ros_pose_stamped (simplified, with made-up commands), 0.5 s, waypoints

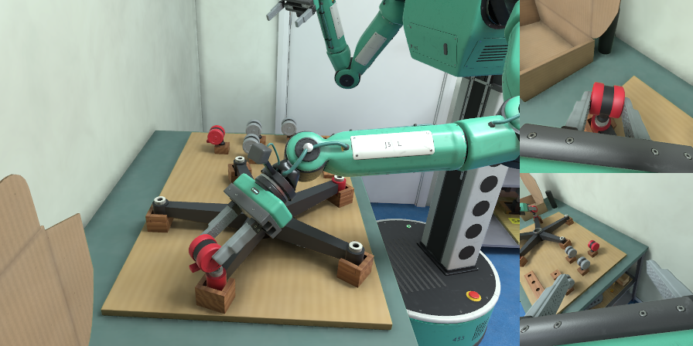R 487 -300 343, 75 49 -46, 57 -82 6, 110. L 835 541 129, 79 31 -52, 36 -93 0, 41. Base. Camera 883 1048 537, -20 -85 -48, -97 23 1
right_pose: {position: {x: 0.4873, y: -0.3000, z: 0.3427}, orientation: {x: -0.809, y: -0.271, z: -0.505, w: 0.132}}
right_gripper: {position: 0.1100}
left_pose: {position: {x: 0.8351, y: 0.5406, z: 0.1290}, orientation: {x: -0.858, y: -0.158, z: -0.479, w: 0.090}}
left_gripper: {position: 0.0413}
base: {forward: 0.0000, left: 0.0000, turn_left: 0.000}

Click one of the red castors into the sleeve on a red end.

right_pose: {position: {x: 0.4869, y: -0.3002, z: 0.3427}, orientation: {x: -0.809, y: -0.270, z: -0.505, w: 0.132}}
left_pose: {position: {x: 0.8352, y: 0.5392, z: 0.1163}, orientation: {x: -0.858, y: -0.158, z: -0.480, w: 0.090}}
left_gripper: {position: 0.0298}
base: {forward: 0.0001, left: 0.0000, turn_left: 0.000}
